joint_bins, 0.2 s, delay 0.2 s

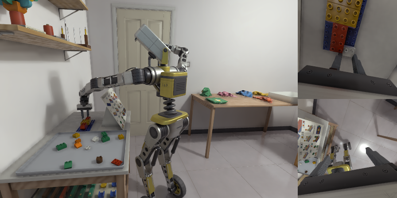R joints 148 46 -112 104 -47 103 -125, 345 -205 466, 0 0 -100, 0 -100 0, 110. L joints 75 39 -103 41 -83 71 149, 537 419 32, -7 4 -100, 54 84 0, 30. Torso joints 421. Base. Camera -688 777 503, 72 -64 -25, -66 -75 1

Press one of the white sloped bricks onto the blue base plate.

127 127 128 127 128 128 128 255 121 125 130 119 131 122 122 0 128 128 128 128
